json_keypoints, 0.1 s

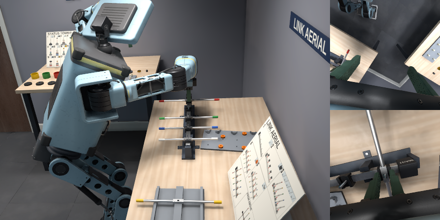R 548 79 853, 1 0 -100, 35 94 0, 22. L 289 356 1136, 0 0 -100, 0 100 0, 110. Base. Camera 37 -1468 1628, 21 86 -46, 96 -27 -7
{"right": {"points": [546.8, 78.9, 973.1, 540.5, 59.1, 853.0, 555.0, 98.2, 853.1]}, "left": {"points": [289.5, 355.7, 1256.1, 289.5, 420.7, 1136.2, 289.5, 290.7, 1136.1]}, "base": [0.0, 0.0, 0.000]}

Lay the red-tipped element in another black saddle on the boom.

{"right": {"points": [546.7, 78.8, 985.1, 539.5, 56.3, 865.0, 556.0, 101.0, 865.1]}, "left": {"points": [289.5, 355.8, 1256.2, 289.5, 420.8, 1136.2, 289.5, 290.8, 1136.1]}}
